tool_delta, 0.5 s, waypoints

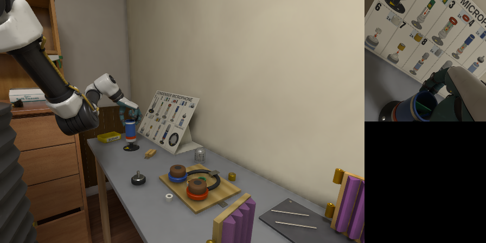R -255 264 949, 0 100 0, 84 0 55, 42, tips 15 17 124, 24 75 125, 6 75 125, -10 41 58, -22 41 53. Base. Camera 402, 0 26 97, 100 -2 0

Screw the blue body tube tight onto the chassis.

R501500499499499608485t501517497i499491499m499492498r499503497l500501498 B500500500
